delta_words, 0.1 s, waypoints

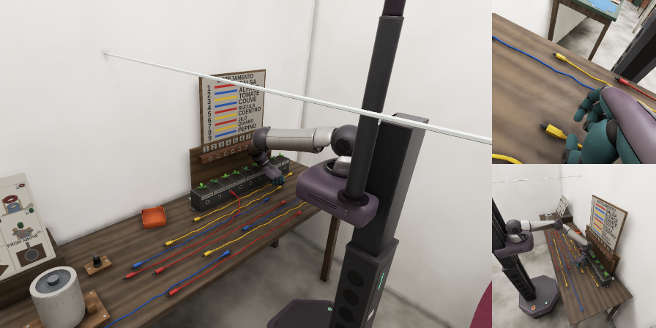R 198 792 1432, 20 95 22, 73 1 -68, 10, tips 17 29 106, 17 65 108, 6 43 74, -10 40 66, -21 39 59. Base. Camera 834, 1 43 90, 100 -3 0

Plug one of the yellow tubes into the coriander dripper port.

R left 2 up 1 away 1 tipaway 0 close 1t499500500i501500500m500499499r500500500l500500499 B500500500
